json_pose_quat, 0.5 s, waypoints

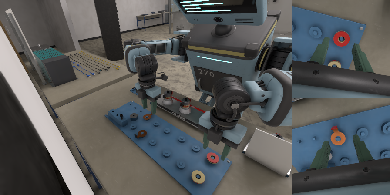R 530 -100 946, 0 0 -100, 2 100 0, 48. L 539 207 939, -1 0 -100, 1 100 0, 48. Base. Camera 882 293 1347, -55 -64 -54, -72 69 -7
{"right": {"position": [0.530, -0.100, 0.946], "rotation": [0.002, -0.011, -1.000, 0.002], "gripper": 0.048}, "left": {"position": [0.539, 0.207, 0.939], "rotation": [0.004, -0.007, -1.000, -0.001], "gripper": 0.048}, "base": [0.000, 0.000, 0.000]}

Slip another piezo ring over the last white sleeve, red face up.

{"right": {"position": [0.539, -0.111, 0.935], "rotation": [0.001, -0.011, -1.000, 0.003]}, "left": {"position": [0.539, 0.207, 0.934]}}
